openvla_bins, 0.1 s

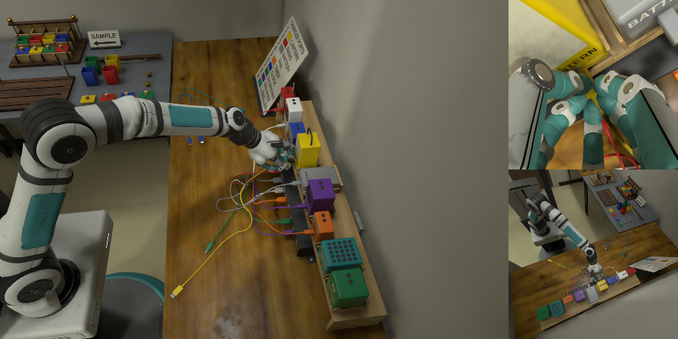R 96 -22 1045, 65 41 64, -75 49 45, 8, tips 0 -16 143, 11 -3 148, 5 8 146, -6 8 146, -12 -3 149. Base. Camera 906, 1 -63 -78

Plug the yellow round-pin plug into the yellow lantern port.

128 128 128 128 128 128 0 128 128 128 128 128 128 128 128 128 128 128 128 128 128 128 128 128 128
